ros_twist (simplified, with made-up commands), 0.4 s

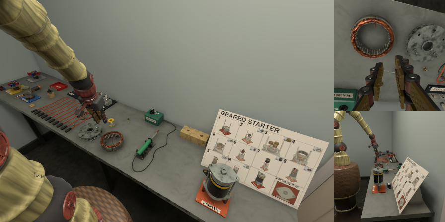R 415 308 177, 24 18 -95, -29 95 10, 22. Base. Camera 40 -297 710, 69 41 -60, 52 -85 2

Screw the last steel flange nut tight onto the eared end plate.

twist: {linear: {x: -0.006, y: 0.129, z: -0.021}, angular: {x: -0.11, y: -0.13, z: 0.68}}
gripper: {position: 0.022}
cmd_vel: {linear: {x: 0.000, y: 0.000}, angular: {z: 0.000}}
